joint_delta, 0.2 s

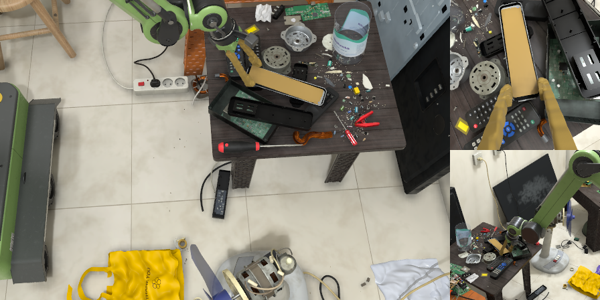R joints 82 58 148 -8 66 34, 129 -868 473, -8 -43 -90, -92 39 -10, 43. Torso joints 9. Camera -570 -733 1544, 41 -4 -91, -7 -100 1

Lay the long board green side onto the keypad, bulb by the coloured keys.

R500501500499500500510
